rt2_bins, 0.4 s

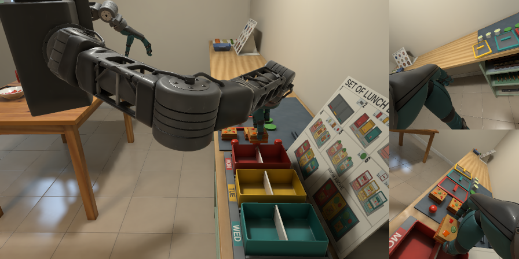R 508 -329 99, -1 -3 -100, 53 85 -3, 33, tips 15 12 124, 15 78 125, 6 44 66, -10 42 59. L 380 382 237, 0 0 -100, -100 0 0, 96, tips 15 12 123, 21 -106 124, 4 -106 125, -13 -107 122. Base. Camera -38 -912 495, 43 78 -44, 87 -49 -3

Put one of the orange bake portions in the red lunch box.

0 84 109 122 129 127 125 206 128 128 128 128 128 128 128 128 128 128 128 128 128 128 128 128 128 128 0 128 128 128 128 128 128 128 128 128 128 128 128 128 128 128
